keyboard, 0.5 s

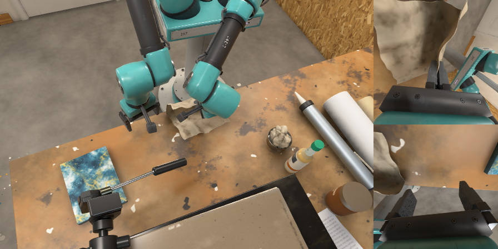R -108 717 416, 0 100 0, -79 0 -61, 94. L 87 726 484, -21 84 50, -32 -55 78, 2. Camera 804, 5 88 48, 100 -6 0

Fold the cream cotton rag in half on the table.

L> d1 f2 s3 i1 x2
